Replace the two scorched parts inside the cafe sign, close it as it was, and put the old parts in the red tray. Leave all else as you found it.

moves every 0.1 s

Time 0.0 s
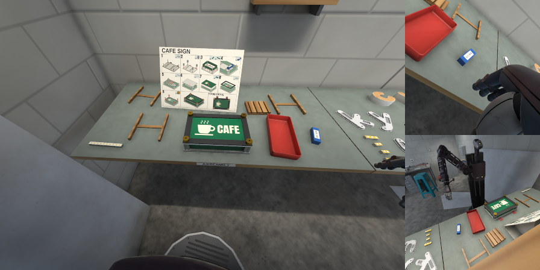C549 R619582282500600500527500596081t513490603i518589604m503590605r489590602l476588586e595493216 E515549

R499500500
E510507
E534522
E562539
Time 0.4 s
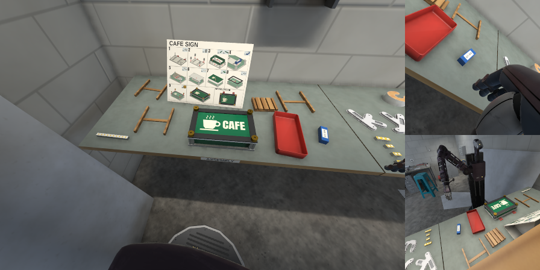C552 R623581274500600500534500594081t513490603i518589604m503590605r489590602l476588586e593492209 E520552

E577548
E570544
hold
hold
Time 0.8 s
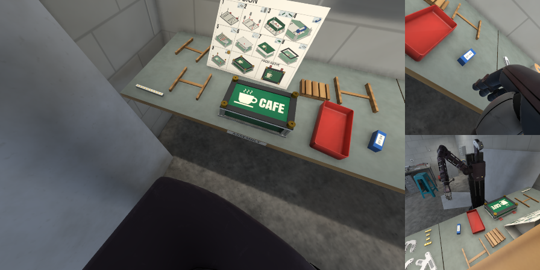C561 R631578243500600500558500581081t513490603i518589604m503590605r489590602l476588586e585488189 E535561

hold
hold
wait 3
E497499
E480494
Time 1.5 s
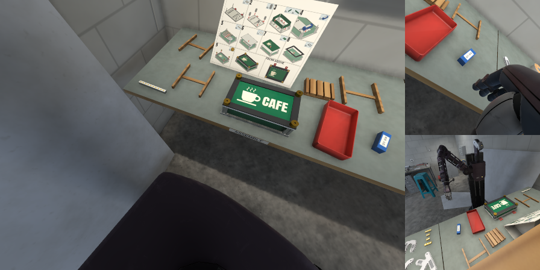C562 R631578242500600500559500581081t513490603i518589604m503590605r489590602l476588586e584488188 E536562

E451485
E417474
E387465
E366458
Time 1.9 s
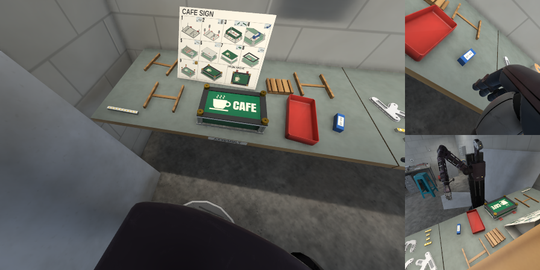C556 R622579278500600500532500595081t513490603i518589604m503590605r489590602l476588586e594490212 E519557

E357456
E361457
E378462
E405470
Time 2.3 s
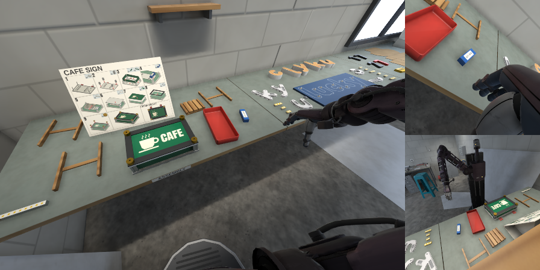C546 R574583334500600500473500596081t513490603i518589604m503590605r489590602l476588586e588494264 E484546

E441481
hold
hold
hold
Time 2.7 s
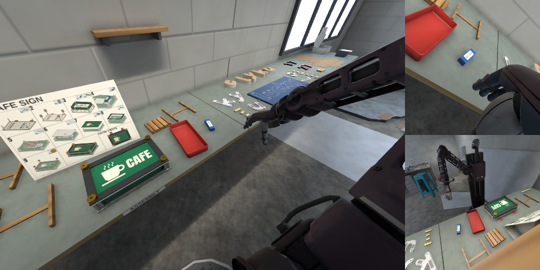C542 R551585345500600500454500589081t513490603i518589604m503590605r489590602l476588586e579495279 E472542

hold
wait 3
R499498500
R499494500e501495500
R499489499e501490501
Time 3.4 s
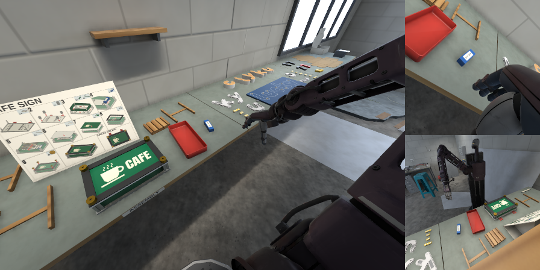C542 R551584345500600500454500589081t513490603i518589604m503590605r489590602l476588586e578496279 E472542

R499485499e501486501
R499482499e501483501
R499478500e501480500
R499474500e501478498
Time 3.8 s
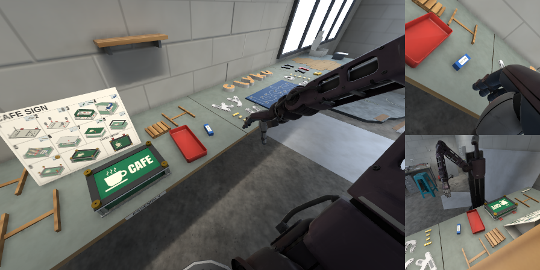C542 R551584345500600500454500589081t513490603i518589604m503590605r489590602l476588586e578496279 E472542

R499473500e500477497
R499476499e501479499
R499477499e501479499
R499479500e501480501
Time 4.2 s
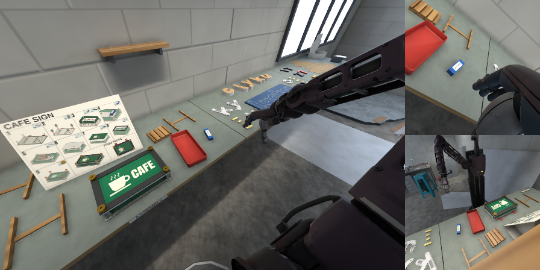C542 R551583345500600500454500589081t513490603i518589604m503590605r489590602l476588586e578494278 E472542

R499479500e501480501
R499479499e502480500
R499477499e501479499
R499479499e501480500
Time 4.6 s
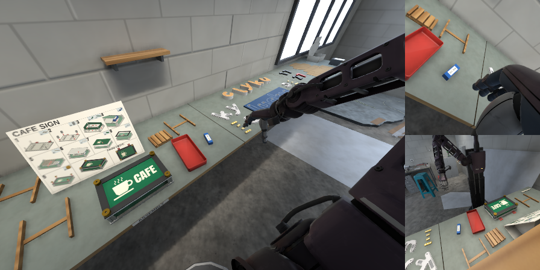C542 R551583345500600500454500589081t513490603i518589604m503590605r489590602l476588586e578494278 E472542

R499480500e501481501
R499481500e502481501
R499478500e501480500
R498479499e501480500
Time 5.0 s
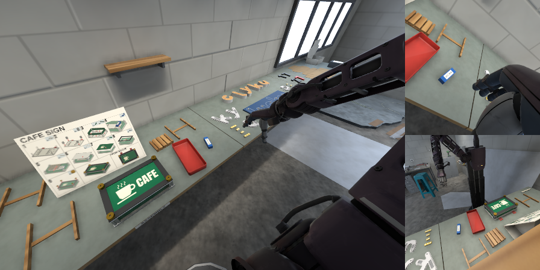C542 R551583345500600500454500589081t513490603i518589604m503590605r489590602l476588586e578494278 E472542

R498480499e501481501
R499479499e502481500
R499480500e502481501
R499480500e501480501
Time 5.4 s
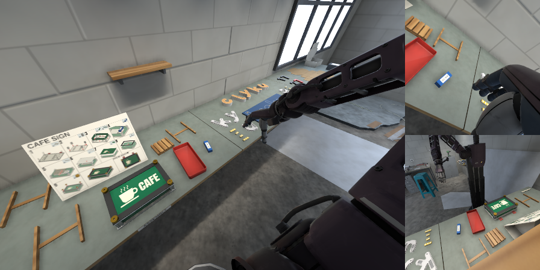C542 R551583345500600500454500589081t513490603i518589604m503590605r489590602l476588586e578496279 E472542

R499479499e501480501
R499478499e501479500
R499477499e501479500
R499478499e501480500
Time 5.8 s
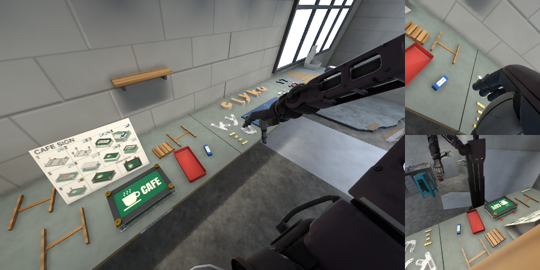C542 R551583345500600500454500589081t513490603i518589604m503590605r489590602l476588586e578495279 E472542

R499478500e501480500
R499480500e501481501
R499480500e501481501
R499482499e502481502
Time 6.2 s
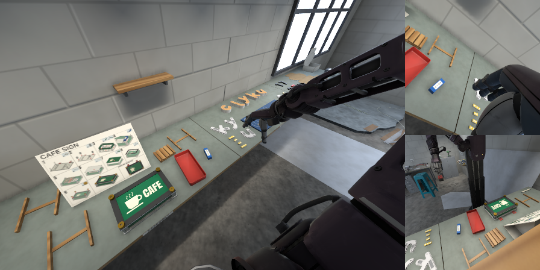C542 R551583345500600500454500589081t513490603i518589604m503590605r489590602l476588586e578496279 E472542

R499485499e502482504
R498489499e502488503
Re501495501
R499498499
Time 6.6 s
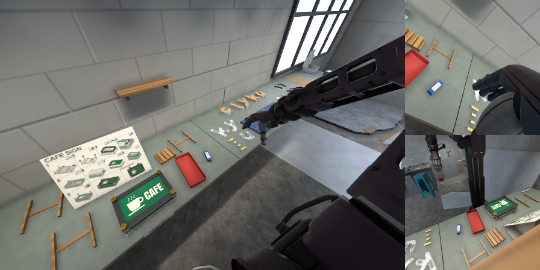C542 R551585345500600500454500589081t513490603i518589604m503590605r489590602l476588586e578495280 E472542

hold
hold
hold
B502502504
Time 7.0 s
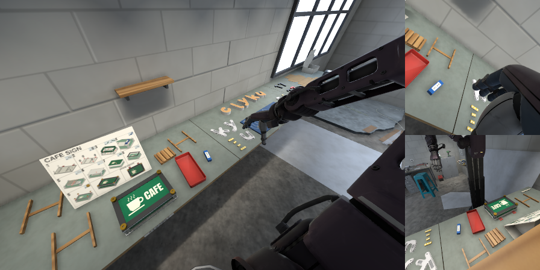C542 R551585345500600500454500589081t513490603i518589604m503590605r489590602l476588586e578495279 E472542

B507507514
B514514529
B521521543
B526527555
